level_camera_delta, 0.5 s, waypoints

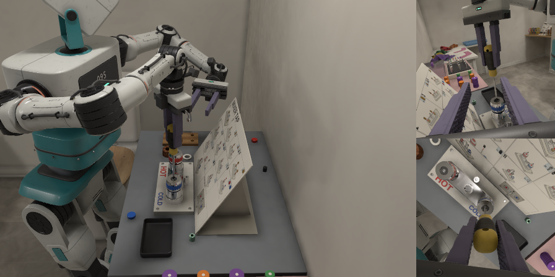R -87 588 920, 1 100 1, 60 0 -80, 32. L -16 573 1092, -29 13 -95, -96 0 29, 52. Base. Camera 840, 2 53 85, 100 -3 0

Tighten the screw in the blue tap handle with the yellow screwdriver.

R499502496500635501468 L500500500500500500500 B500500500
